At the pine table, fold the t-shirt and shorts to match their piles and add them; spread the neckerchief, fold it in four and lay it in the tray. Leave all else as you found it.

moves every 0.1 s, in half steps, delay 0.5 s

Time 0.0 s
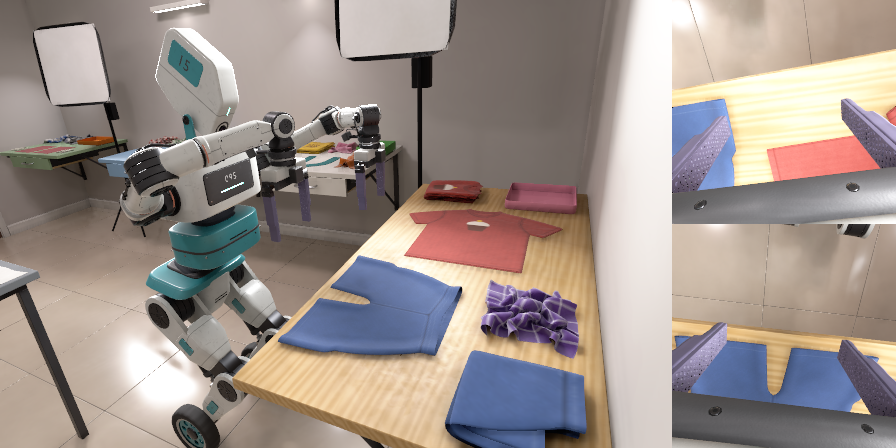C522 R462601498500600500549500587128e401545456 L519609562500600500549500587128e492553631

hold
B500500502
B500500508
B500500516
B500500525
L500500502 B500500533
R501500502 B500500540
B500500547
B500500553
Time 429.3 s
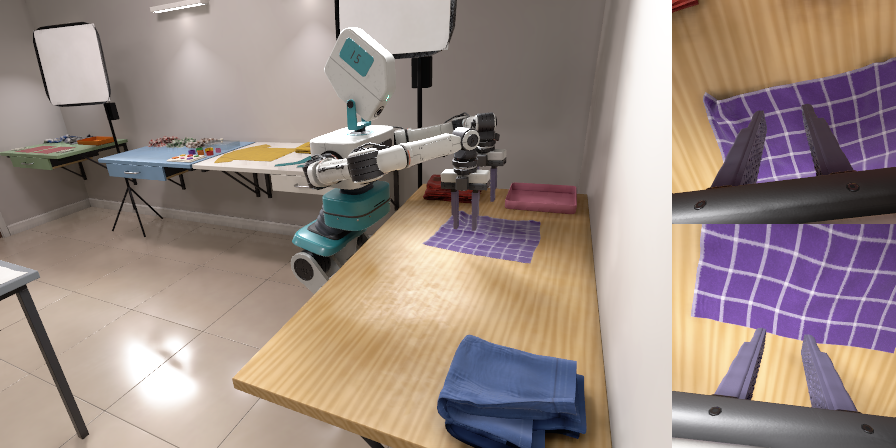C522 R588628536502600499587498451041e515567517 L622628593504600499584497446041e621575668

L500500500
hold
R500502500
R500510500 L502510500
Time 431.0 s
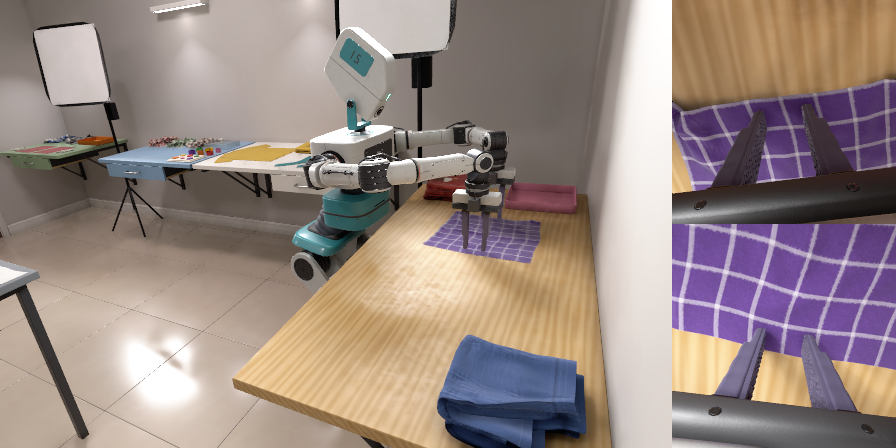C522 R593643533500600499587500451041e519575518 L626643592500600501587500451041e622582666

R500500500 L500500500
R500504500 L500504500
R500508500
R500508500 L500504500
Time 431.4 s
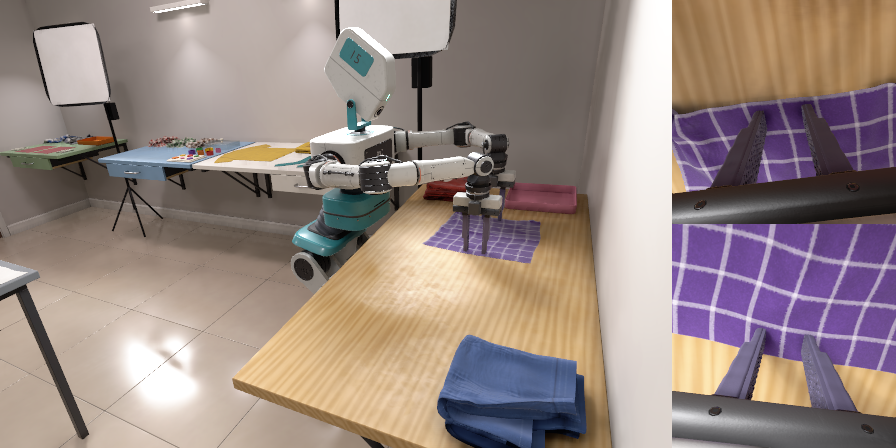C522 R593644533500600499587500451041e520575518 L626644592500600501587500451041e622583666

R500510500 L500504500
L500506500
hold
L500508500
R500510500500500500496 L500508500500500500496
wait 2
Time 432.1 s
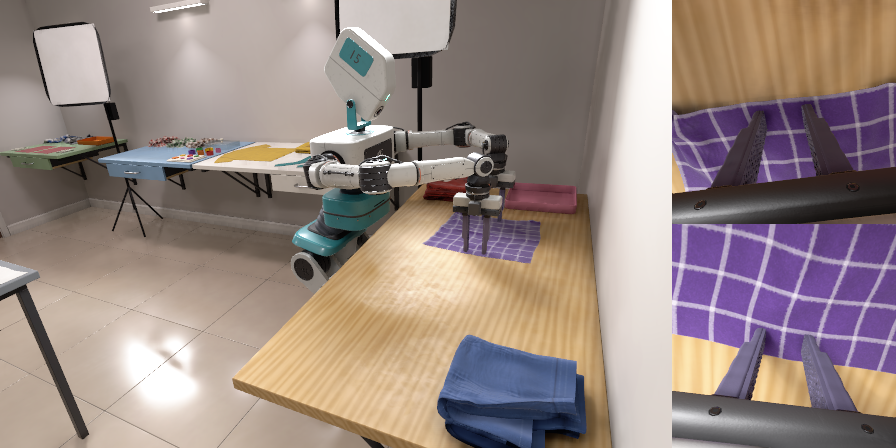C522 R593644533500600499587500451041e520575518 L626644592501600501587500451041e622583666

hold
R500508500 L502506500
hold
R500510500500500500495 L502508500500500500496
hold
L502508500500500500497
R500508500
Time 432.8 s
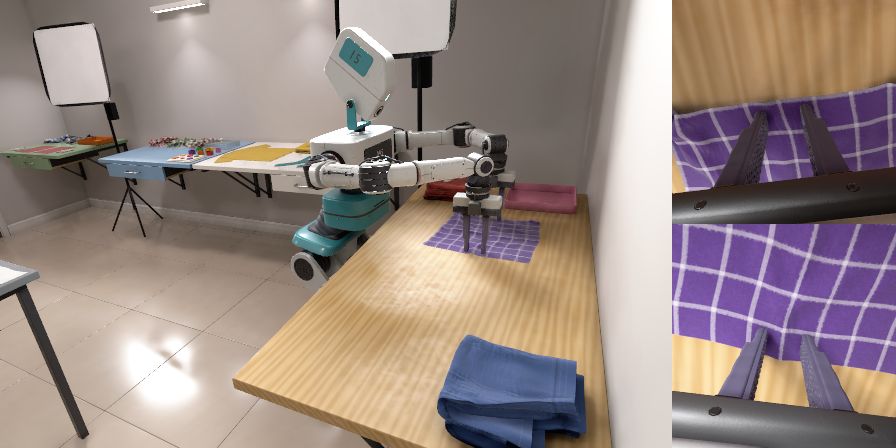C522 R593644533500600499587500451038e520575518 L626644592501600501587500451037e622583666

R500508500500500500496 L502508500500500500497
R502510500
hold
hold
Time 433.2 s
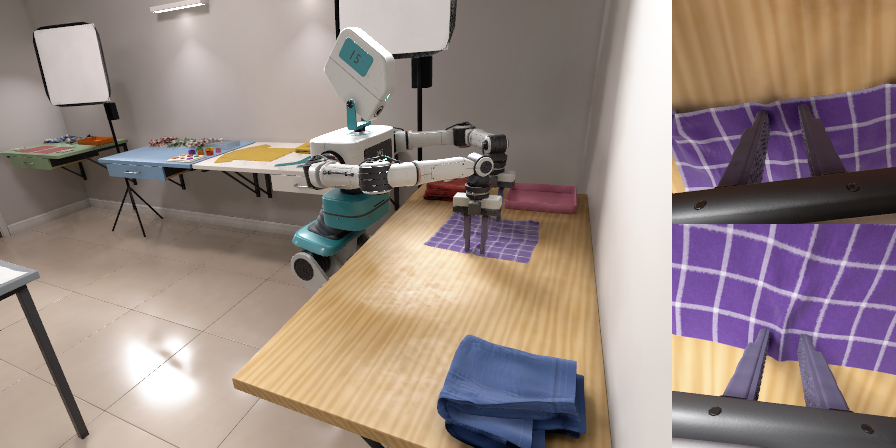C522 R593644533500600499587500451033e520575518 L626644592500600501587500451031e622583666

hold
L501510502
hold
R500508500 L502508500
hold
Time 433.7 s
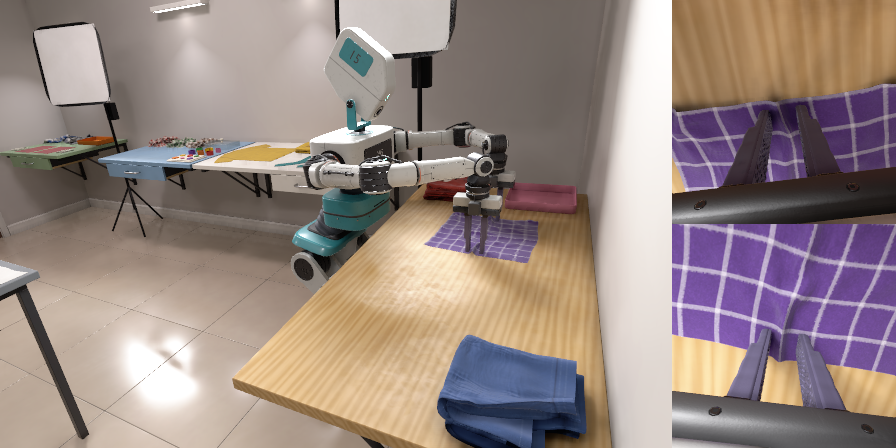C522 R593644533500600499587500451029e520575518 L626644592500600500587500451028e622583666

L502510500
R502510500
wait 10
R500508500
hold
R500510500
L501508502
hold
L502510500
hold
hold
hold
hold
hold
hold
L502508500
hold
L502510500
hold
hold
hold
hold
hold
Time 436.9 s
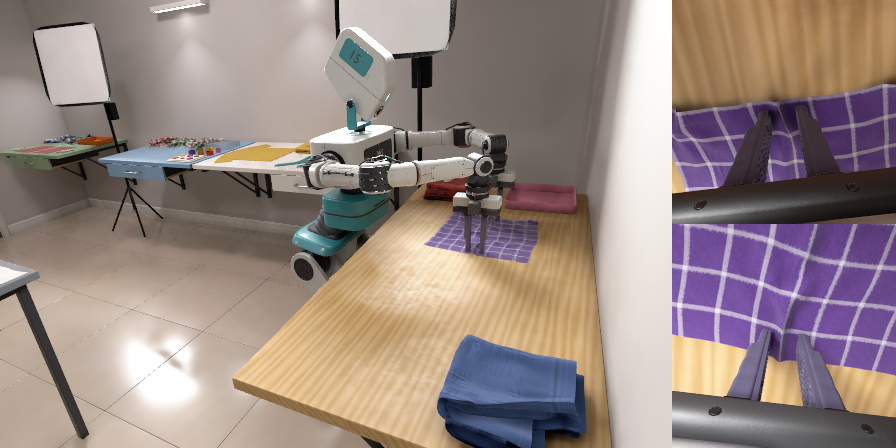C522 R593644533500600499587500451029e520575518 L626644592500600500587500451028e622583666

L502508500
hold
L502510500
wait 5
L502508500
R502510500500500500495 L502508500500500500496
L503510503
hold
hold
hold
L502508500
R500510500500500500496 L502508500500498500496
L504510501
R502508500500500500497 L504510501500500500497
hold
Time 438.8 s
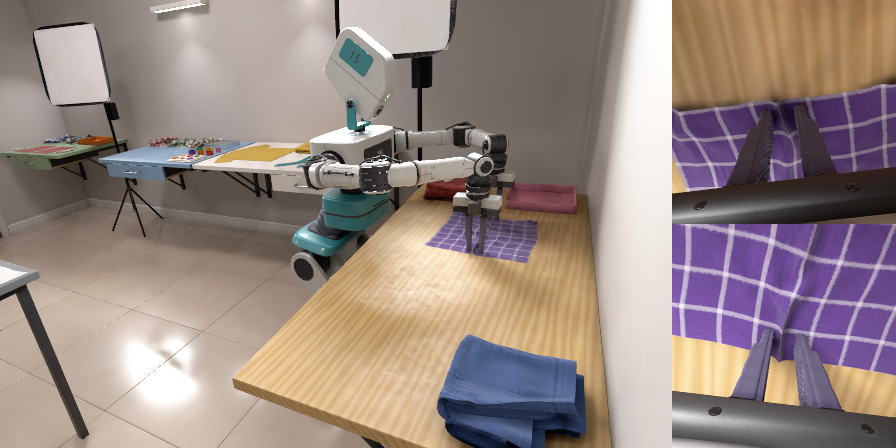C522 R593644533500600499587500451024e520575518 L626644592500600500587500451024e622583666

R502510500500500500497 L501508502500500500497
hold
hold
hold
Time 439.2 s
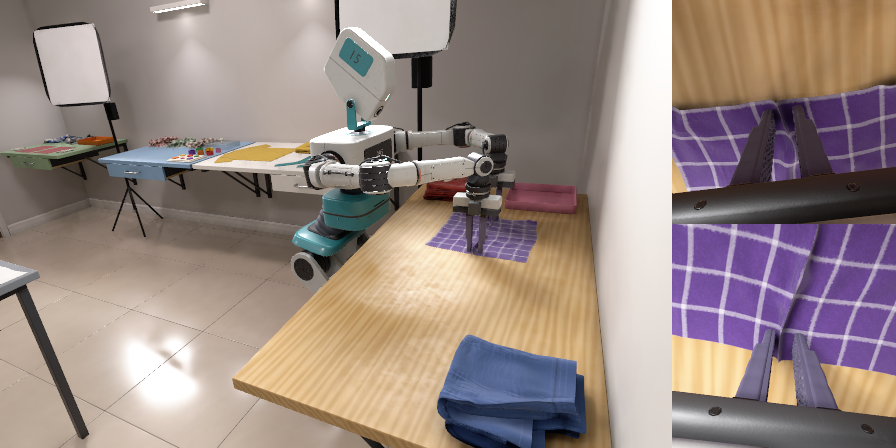C522 R593644534500600499587500451018e520575518 L626644592500600500587500451018e622583666

R500510500500500500496 L501508502502500500496
hold
L504508501
hold
R502510500502500500497 L501510502500500500497
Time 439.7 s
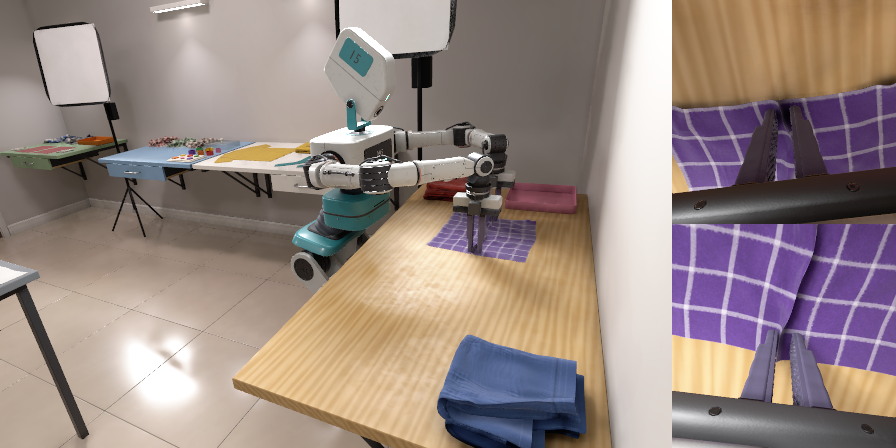C522 R593644534500600499587500451015e520575518 L626644592500600500587500451015e622583667

hold
R502510500500500500497 L501508502
hold
L503510503502498500495
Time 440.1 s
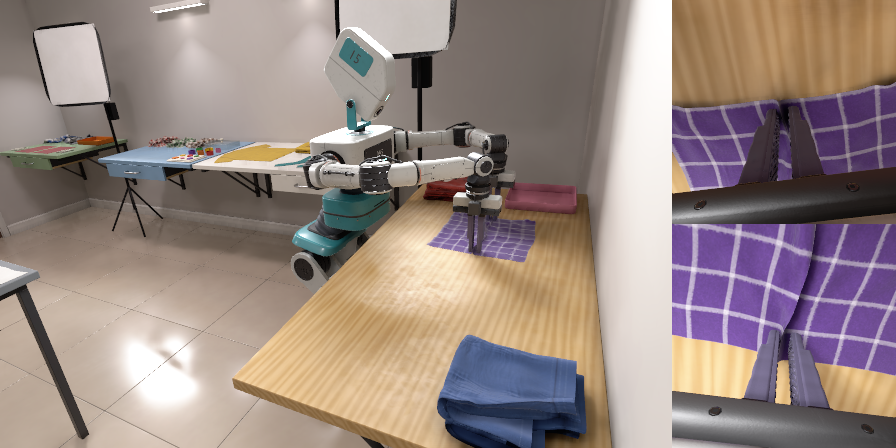C522 R593644534500600499587500451012e520575518 L626644592500600501587500451011e622583666

hold
L504510501500500500500
hold
hold
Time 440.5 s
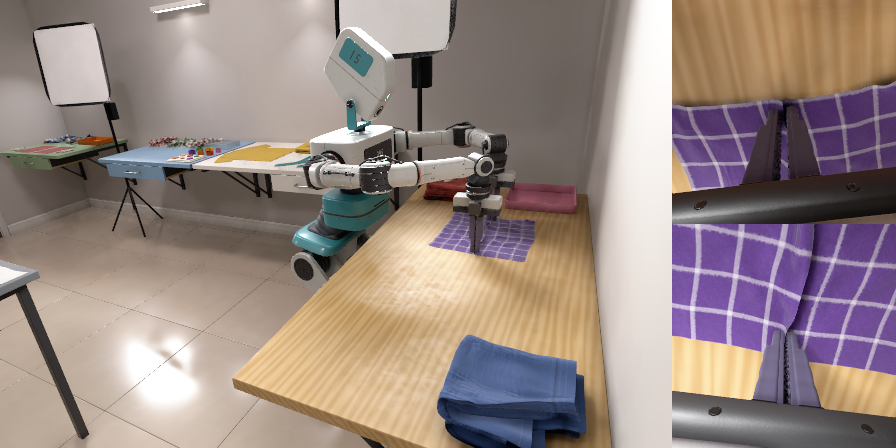C522 R593644534500600500587500451002e520576518 L626644592500600500587500451007e622583667

hold
hold
hold
hold
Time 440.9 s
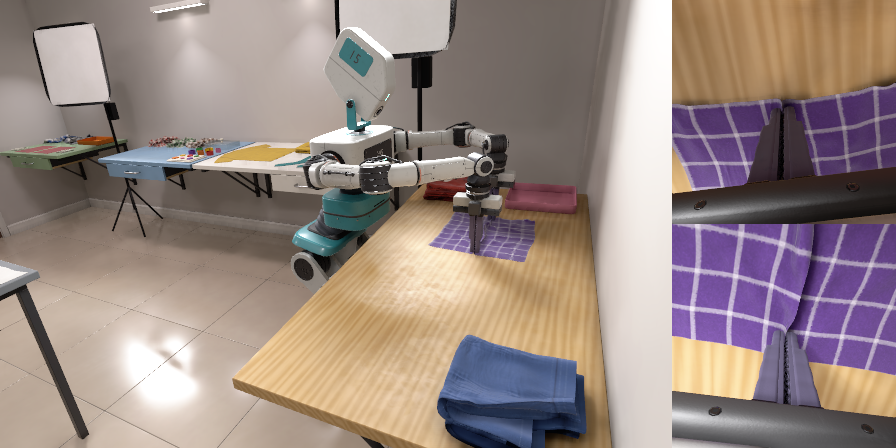C522 R593644534500600499587500451002e520576518 L626644592500600500587500451002e622583667

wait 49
R502498500 L501496502
R502482500 L501480502
R501460502 L502458500
R500446502499500498500 L500446500499500498500
R500444500499500496500 L500444498499500496500
R502444500499500496500 L500442500499500496500
R504444501497502495500 L502442499497502495500
R506444499496502493500 L507444497496502493500
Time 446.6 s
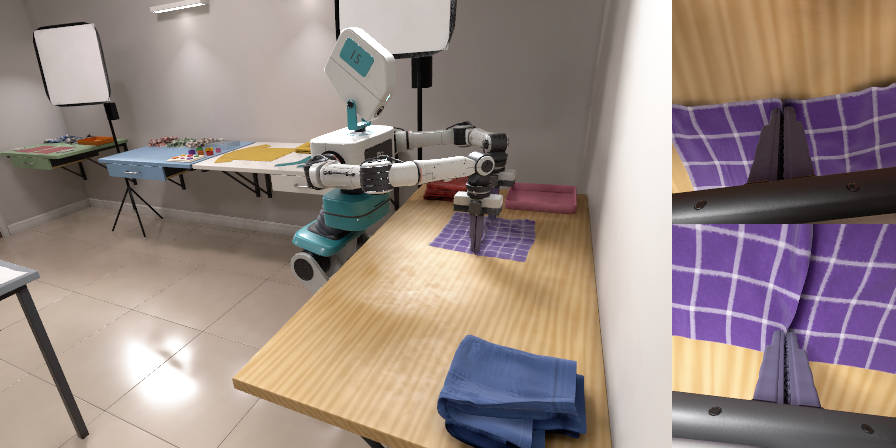C522 R594642534500600500587500451002e520574519 L627641593500600500587500451002e622581667

R509444496496500491500 L511444496494502490500
R514444493494500490500 L513446495494502488500
R521446490491500488500 L520448492493504486500
R527450490490500483500 L525448487491504484500
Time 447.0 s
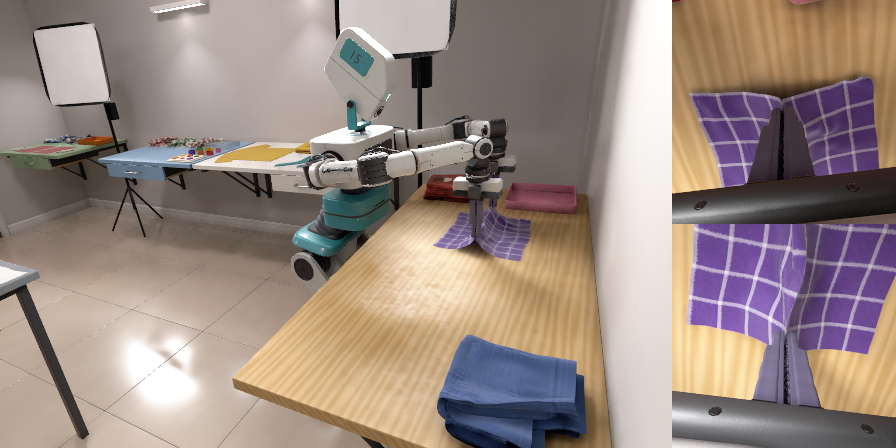C522 R594629534503600498587497451002e519568519 L627628592503600499587497451002e621575667

R536454486488500479500 L536454486490504479500
R545462482489500477500 L545462482489504477500
R552472479488500479500 L552472479489504477500
R556482478488500481500 L556480478488504479500
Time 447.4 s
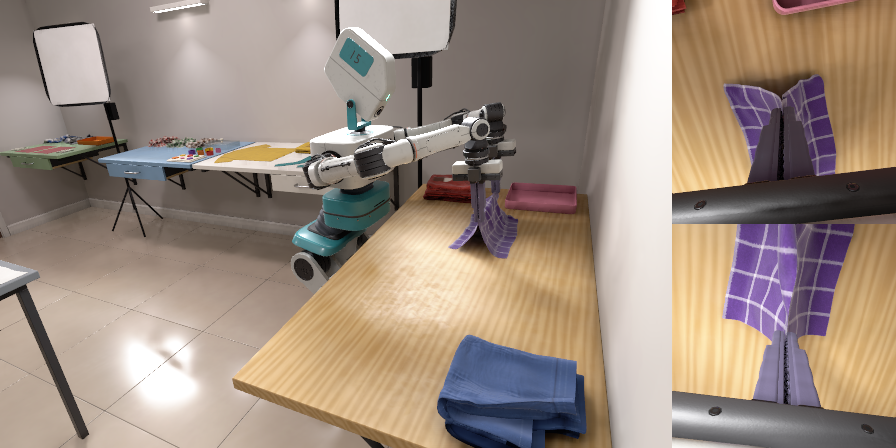C522 R597616533510599494586488451002e518562520 L629616591511599494586488450002e620569668

R558486479488500481500 L558486479490504479500
R557488476490500481500 L558488479490502481500
R557492476490500481500 L557490476490502481500
R557494476490500483500 L557492476492504482500
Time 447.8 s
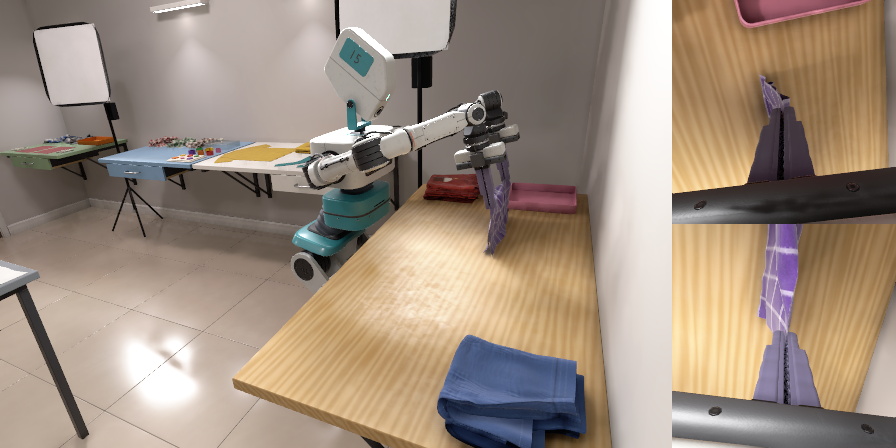C522 R605607529526596486583471452002e518559521 L638606588526596486581471449002e619565668

R557494476490500483500 L555494476492504482500
R555496476490498483500 L555498474492502482500
R551504473491498484500e511510505 L553504473491502484500
R549514472491500484500e511512505 L549512474493502484500
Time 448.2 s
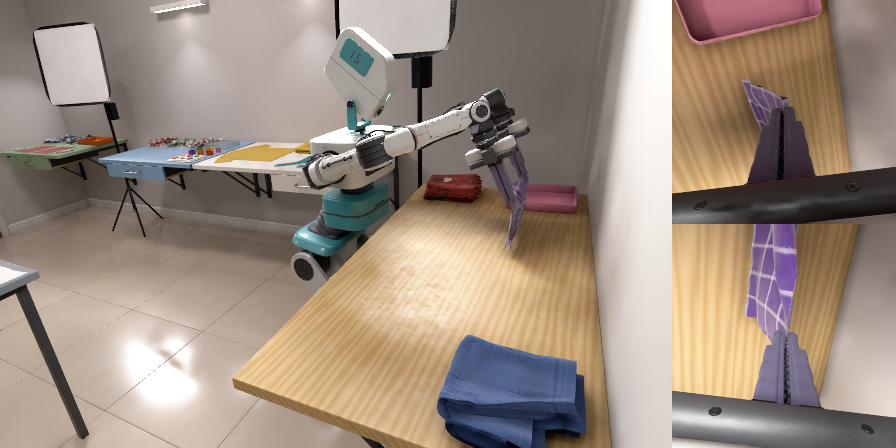C522 R618603524538590478578456455002e521560523 L651603583539589478574455450002e619565669

R545524473491500486500 L545524475493502484500
R536532479493500486500 L536532479495502487500
R510532494 L510530494496504491500
R483524510499500496500 L483526510499504494500
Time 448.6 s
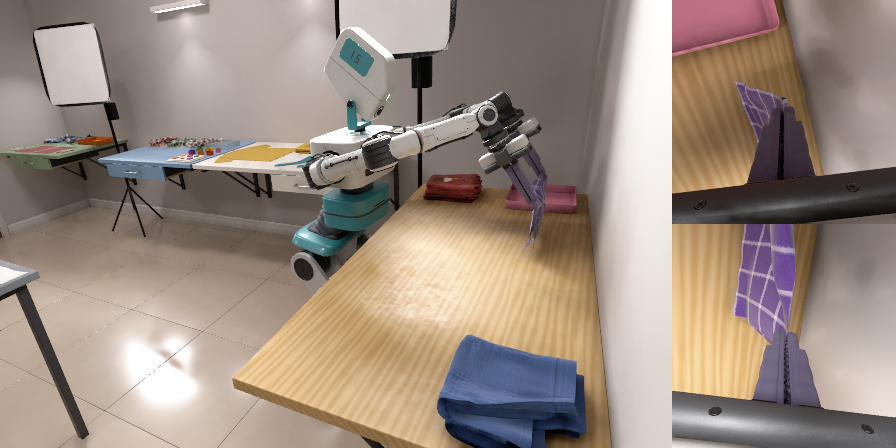C522 R630603519549582472572443460002e525562526 L663602577550582473566443451002e620567667

R464514522 L464516521501504496500e505498530
R453510526 L453512524502504499500
R451510526 L451510528504504501500
R451512528 L452512530504502501500
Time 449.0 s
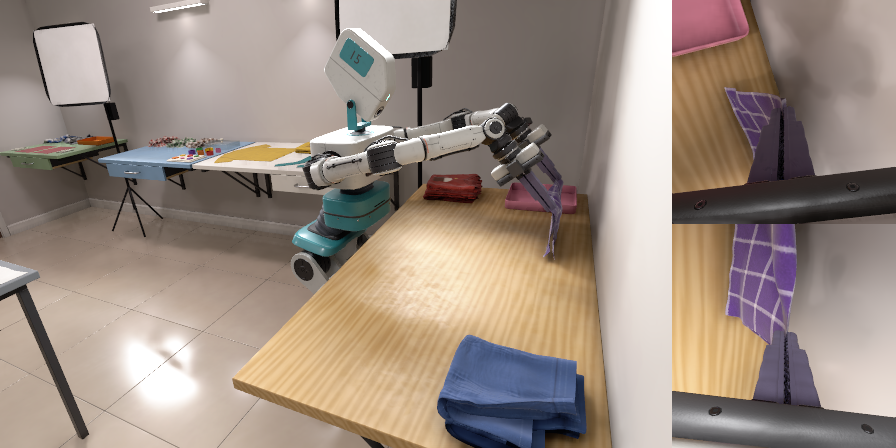C522 R639609514557576467566434463002e526566525 L672608572558575468559435452002e621572667

R451516528 L452514528504502501500
R453518526501500502500 L451518526506504501500
R453520526503500505500 L453520526
R453522526 L453522526503502503500
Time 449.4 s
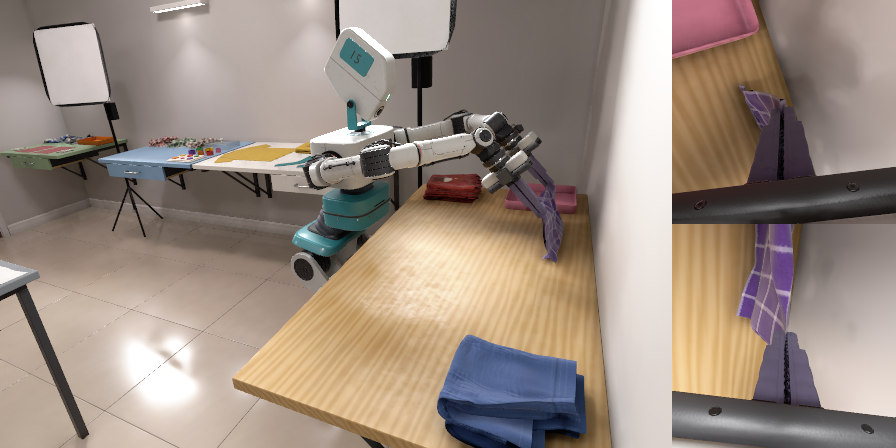C522 R632612518558574467565433463002e520566521 L665611576559574467556433451002e622572673

R455522527501500504500 L453522526505502505500
R453524526503500507500 L453524526e499498512
R453524526 L455526527503500503500
R455526527503500505500e483496494 L455526527503500505500
